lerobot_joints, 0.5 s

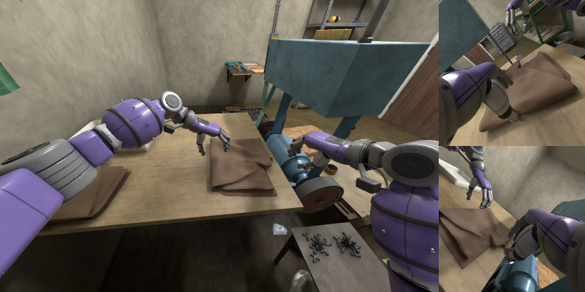R joints 50 26 14 128 -129 85 170, 524 -231 126, 38 18 -91, 81 40 42, 24, tips 15 27 124, 21 66 125, 4 66 125, -13 67 122. L joints 109 23 -70 59 110 -67 -57, 629 20 76, 1 -17 -98, -11 98 -17, 70, tips 15 -4 125, 21 -89 125, 4 -89 125, -13 -90 122. Torso joints 328. Base. Head 0 37. Camera 200 0 422, 80 0 -60, 0 -100 0
{"right_j1.pos": 49.9, "right_j2.pos": 25.7, "right_j3.pos": 14.1, "right_j4.pos": 127.6, "right_j5.pos": -128.8, "right_j6.pos": 85.4, "right_j7.pos": 170.3, "right_grip.pos": 25, "right_thumb_x.pos": 15.1, "right_thumb_y.pos": 26.9, "right_thumb_z.pos": 124.0, "right_index_x.pos": 21.2, "right_index_y.pos": 66.3, "right_index_z.pos": 125.1, "right_middle_x.pos": 3.8, "right_middle_y.pos": 66.2, "right_middle_z.pos": 125.5, "right_ring_x.pos": -12.6, "right_ring_y.pos": 66.8, "right_ring_z.pos": 121.8, "left_j1.pos": 109.4, "left_j2.pos": 23.3, "left_j3.pos": -70.3, "left_j4.pos": 59.5, "left_j5.pos": 110.1, "left_j6.pos": -66.8, "left_j7.pos": -56.8, "left_grip.pos": 73, "left_thumb_x.pos": 14.9, "left_thumb_y.pos": -4.3, "left_thumb_z.pos": 124.6, "left_index_x.pos": 21.1, "left_index_y.pos": -89.0, "left_index_z.pos": 125.1, "left_middle_x.pos": 3.9, "left_middle_y.pos": -89.1, "left_middle_z.pos": 125.3, "left_ring_x.pos": -12.5, "left_ring_y.pos": -89.6, "left_ring_z.pos": 121.6, "t1.pos": 327.9, "forward.pos": 0.0, "left.pos": 0.0, "turn_left.pos": 0.0, "pan.pos": 0.1, "tilt.pos": 37.2}

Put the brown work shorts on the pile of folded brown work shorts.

{"right_j1.pos": 49.8, "right_j2.pos": 25.6, "right_j3.pos": 14.1, "right_j4.pos": 127.5, "right_j5.pos": -128.8, "right_j6.pos": 85.3, "right_j7.pos": 170.2, "right_grip.pos": 26, "right_thumb_x.pos": 15.0, "right_thumb_y.pos": 27.0, "right_thumb_z.pos": 124.0, "right_index_x.pos": 21.2, "right_index_y.pos": 66.3, "right_index_z.pos": 125.1, "right_middle_x.pos": 3.8, "right_middle_y.pos": 66.9, "right_middle_z.pos": 125.6, "right_ring_x.pos": -12.5, "right_ring_y.pos": 66.8, "right_ring_z.pos": 121.7, "left_j1.pos": 108.7, "left_j2.pos": 22.8, "left_j3.pos": -71.4, "left_j4.pos": 57.7, "left_j5.pos": 111.1, "left_j6.pos": -66.2, "left_j7.pos": -59.6, "left_grip.pos": 73, "left_thumb_x.pos": 14.9, "left_thumb_y.pos": -4.4, "left_thumb_z.pos": 124.6, "left_index_x.pos": 21.0, "left_index_y.pos": -89.2, "left_index_z.pos": 125.1, "left_middle_x.pos": 4.0, "left_middle_y.pos": -89.3, "left_middle_z.pos": 125.3, "left_ring_x.pos": -12.5, "left_ring_y.pos": -89.7, "left_ring_z.pos": 121.6, "t1.pos": 328.3, "forward.pos": 0.2, "left.pos": 0.1, "turn_left.pos": 0.0, "pan.pos": 0.1, "tilt.pos": 37.2}
